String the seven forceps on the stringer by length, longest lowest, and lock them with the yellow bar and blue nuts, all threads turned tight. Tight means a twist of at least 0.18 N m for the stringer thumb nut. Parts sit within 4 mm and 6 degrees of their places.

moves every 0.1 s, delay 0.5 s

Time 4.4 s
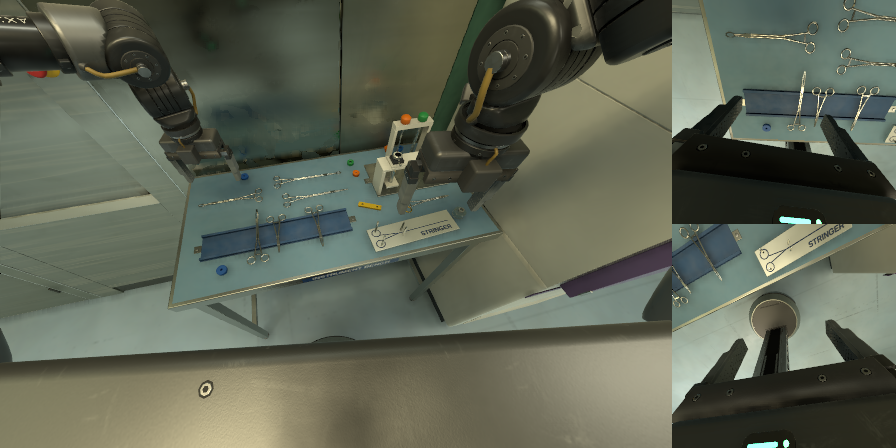C556 R545571307500600500600500505110e608494309 L425603357500600500600500504110e389515311

hold
R500498500 L500498500
R500493500e500493500 L500492500e500493500
R500485500e500485500 L500485500e500485500
R500479499e500479500 L500478500e500479500
R500474499e501476498 L500474499e500476499
R500474499e501477498 L500474499e500476499
R500477500e500479499 L500478499e500478500
R500480500e500480500 L500480500e500480500
R500482500e500481501 L500482500e500481501
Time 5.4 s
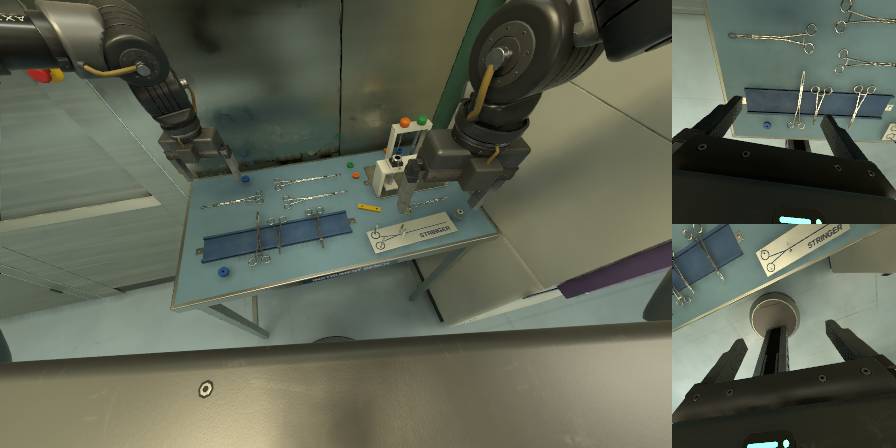C556 R545570307500600500600500505110e608494309 L425602357500600500600500504110e389515311

R500480500e500480500 L500480500e500480500
R500480500e500480500 L500480500e500480500
R500480500e500480500 L500480500e500480500
R500480499e500480500 L500480500e500481501
R500481500e500480501 L500481500e500481500
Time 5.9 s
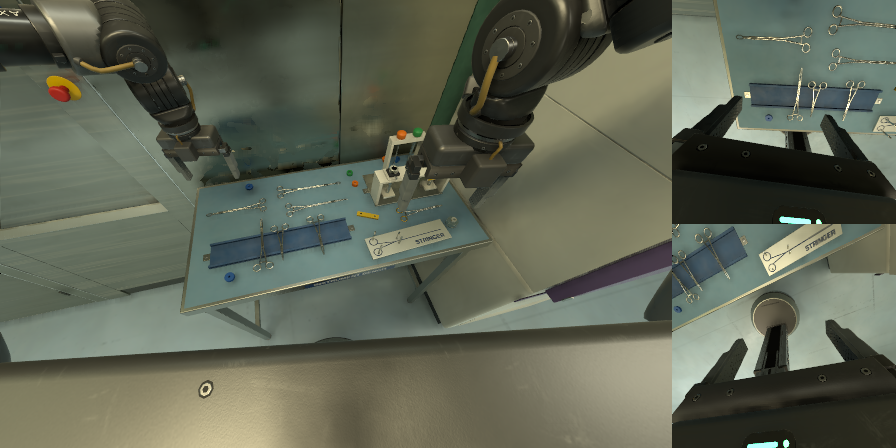C556 R545569307500600500600500505110e608493308 L425601357500600500600500504110e389514310

R500484500e500482502 L500484500e500482501
R500489500e500486503 L500489500e500486501
hold
hold
hold
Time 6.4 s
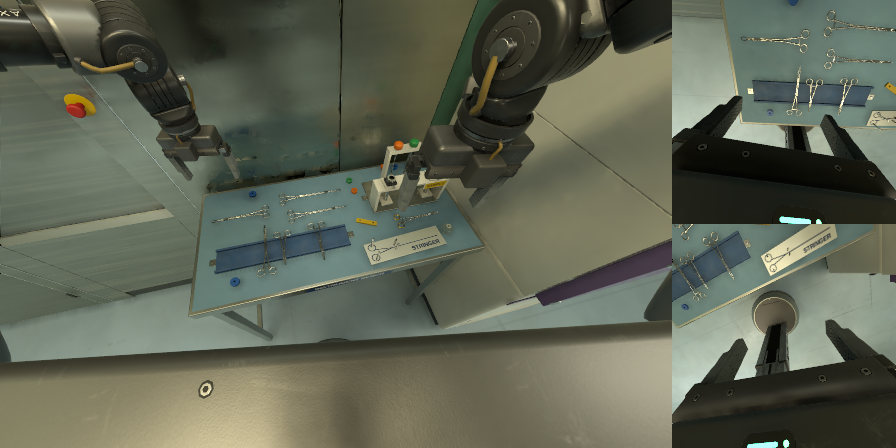C556 R545569307500600500600500505110e608493309 L425601357500600500600500504110e389514311

hold
hold
B500500499
B500500493
B501500484
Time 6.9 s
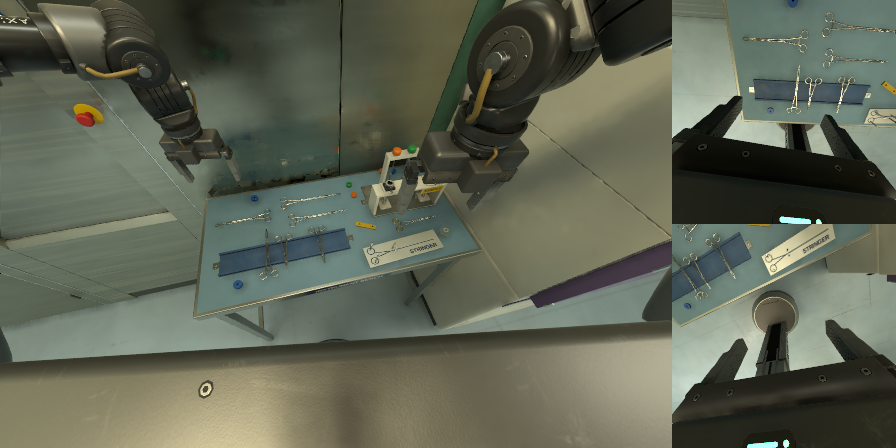C556 R545571307500600500600500505110e608494309 L425603357500600500600500504110e389515311

R501500500 B502500473
R503500500 L503500501 B502500463
B502500453
L503499500 B503500446
B504500439
B504500432
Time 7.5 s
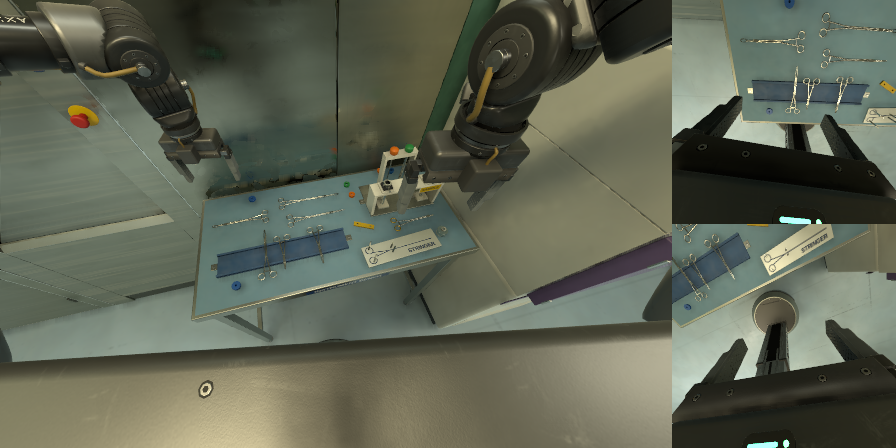C556 R545571307500600500600500505110e609494308 L425602357500600500600500504110e391515313

L501500500 B504500428
R501500500 B504500425
B504500422
B504500421
B505500420
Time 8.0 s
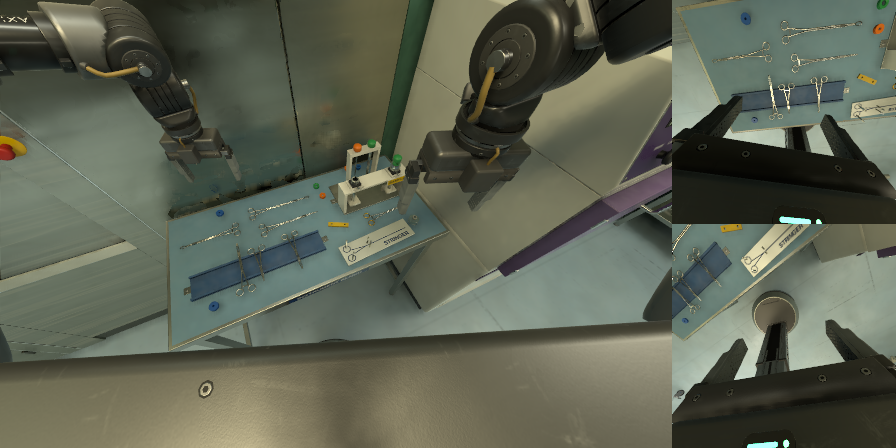C556 R546571307500600500600500505110e610494306 L426602357500600500600500504110e392515314

B505500421
B504500425
B504500429
B504500435
B503500441
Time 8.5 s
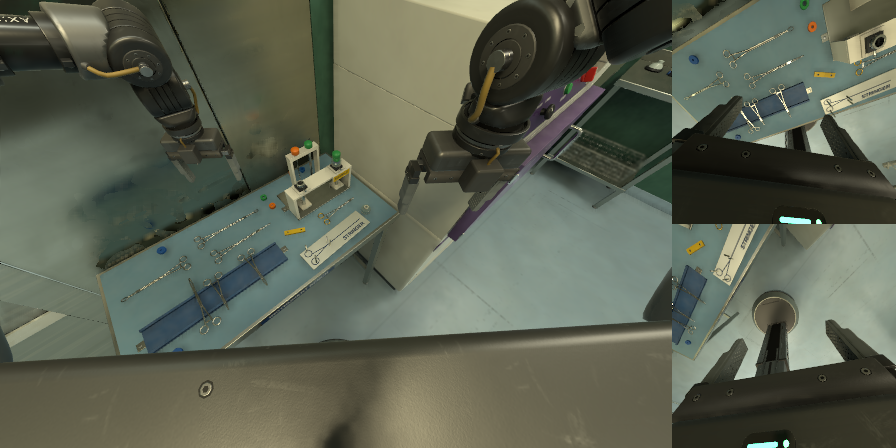C556 R546571307500600500600500505110e611494306 L426602357500600500600500504110e393515315

B503500449
L499499499 B503500458
L498500499 B502500466
R498500500 B501500476
L498500499 B501500487
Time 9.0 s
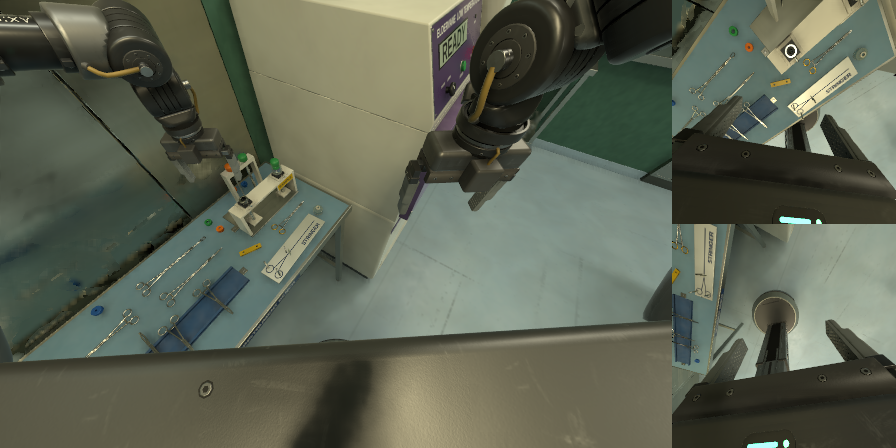C556 R546571307500600500600500505110e610494307 L426602357500600500600500504110e392515314

hold
L498500499
hold
hold
R500500500
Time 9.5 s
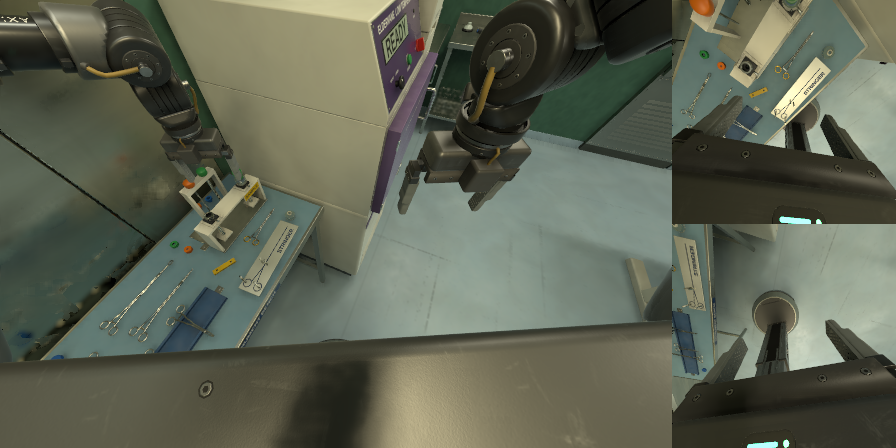C556 R546571307500600500600500505110e608494309 L426602357500600500600500504110e389515311

hold
hold
hold
L490507493500502500460
L478515485500503500460
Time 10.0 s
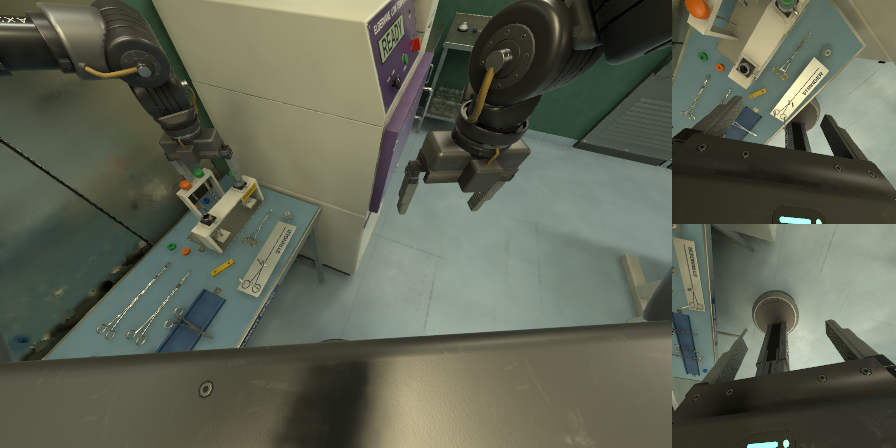C556 R546571307500600500600500505110e608494309 L426602357500600500600500504110e390515311

L466526476500505500460
L458532470500507500460
L453536467500507500460e461519471
L453536467500507500460
L455537467500508500462
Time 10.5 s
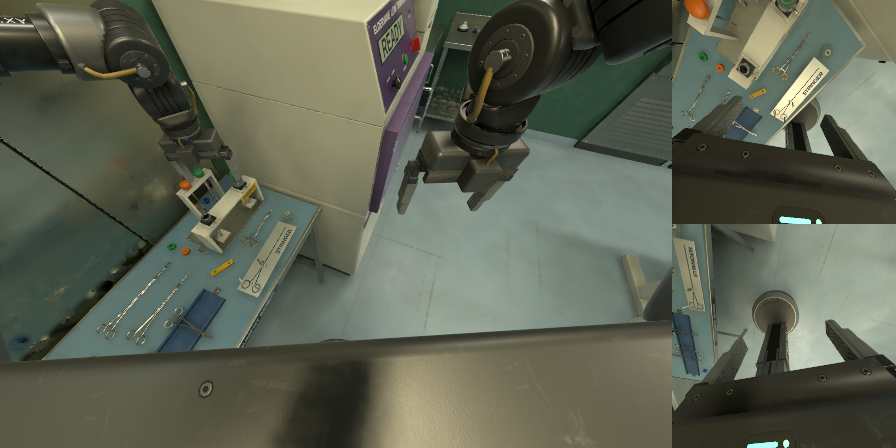C556 R545571307500600500600500505110e607494309 L423604355500600500600500503110e385517309

L455537467500508500500e465532464
L454537467500507500500
L453537467500507500500e471532459
L453537467500508500500e476530460
L453537467500508500500e479529459
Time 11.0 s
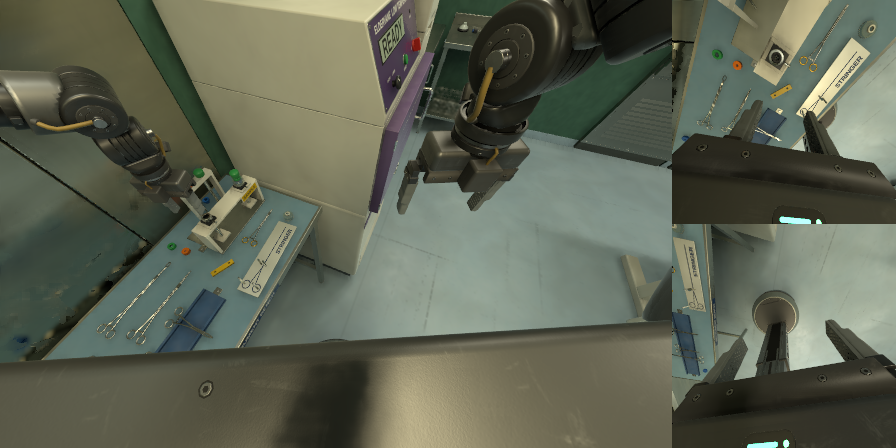C556 R545571307500600500600500505110e608494309 L400622339500600500600500490044e365528294

L455536468501507500500e484522463
L455537467500507501500
L454536468500507501500
L455536468500508500500
L456535469501507500500
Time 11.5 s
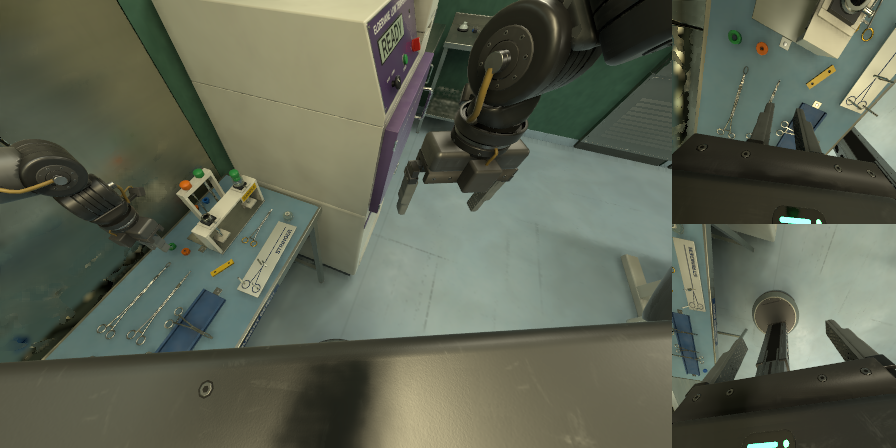C556 R545571307500600500600500505110e608494309 L375643322500600500597499476028e351545273

L460533472501506500500e497516483
L471528480501505501500
L484522488500503501500
L494512496
hold
